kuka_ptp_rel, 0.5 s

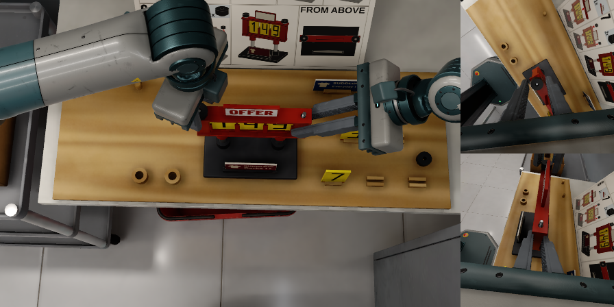R joints 73 50 -87 103 -67 47 -52, 587 -102 145, 0 74 -67, 100 0 0, 15. L joints 84 23 -80 101 -94 99 145, 587 58 208, 0 0 -100, 93 -38 0, 36. Torso joints 840. Base. Camera 314 -18 1040, 24 3 -97, 3 -100 -3

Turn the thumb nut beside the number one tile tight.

R: GRIP(0.0)
L: PTP_REL {A1 -0.01, A2 -0.03, A3 0.06, A4 -0.19, A5 0.14, A6 0.05, A7 0.32}
L: GRIP(0.1)
